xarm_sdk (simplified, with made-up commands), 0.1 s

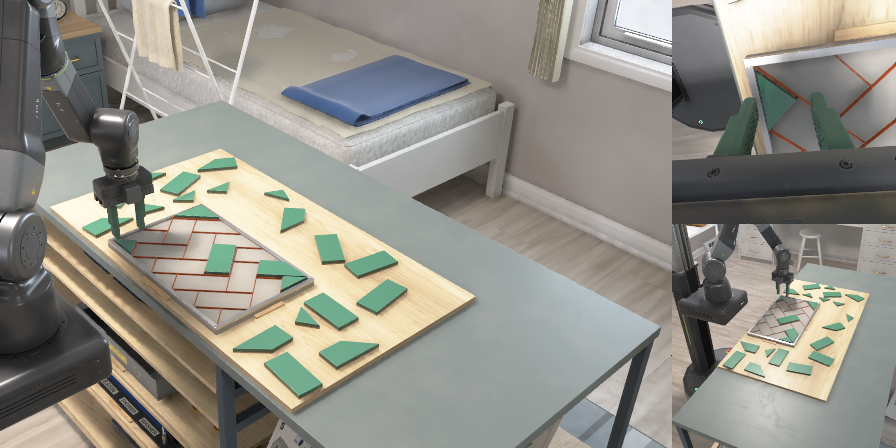R 374 159 67, 0 0 -100, 100 -5 0, 46. Base. Camera -312 -1179 970, 59 62 -52, 73 -68 3
arm.set_servo_cartesian([373.9, 158.8, 67.2, -179.9, 0.1, 87.0])
arm.set_gripper_position(353)
base.move(0.0, 0.0, 0.0)

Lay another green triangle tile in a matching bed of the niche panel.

arm.set_servo_cartesian([398.6, 188.8, 73.9, -179.8, 0.2, 78.0])
base.move(0.0, -0.1, 0.0)
